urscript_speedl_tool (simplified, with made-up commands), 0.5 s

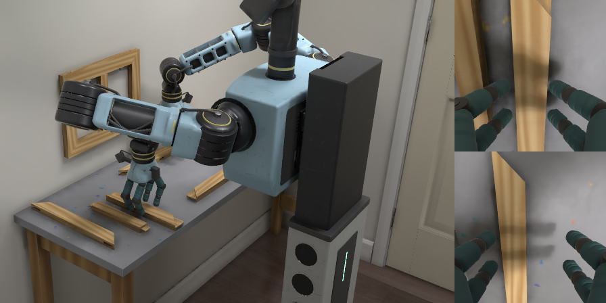R -128 908 1851, 0 100 0, 82 0 -57, 73, tips 19 -44 131, 19 46 132, -19 46 132, -19 -46 131. L -177 939 1526, 0 100 1, 58 0 82, 40, tips 19 27 130, 19 -29 131, -19 -28 131, -19 28 131. Base. Camera 967, 2 45 89, 100 -5 0

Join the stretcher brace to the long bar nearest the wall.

right: speedl(in_tool([0.059, -0.036, 0.004, 0.00, 0.00, 0.01]), a=5)
right: rq_move(132)
right: set_thumb([0.000, 0.015, -0.001])
right: set_index([0.000, -0.017, -0.002])
right: set_middle([0.000, -0.016, -0.002])
right: set_ring([0.000, 0.017, -0.002])
left: speedl(in_tool([-0.024, -0.115, -0.044, 0.00, 0.00, 0.00]), a=5)
left: rq_move(155)
left: set_thumb([0.000, 0.005, 0.002])
left: set_index([0.000, 0.000, 0.000])
left: set_middle([0.000, -0.002, 0.000])
left: set_ring([0.000, 0.002, 0.000])
set_base([0.000, 0.000, 0.000])
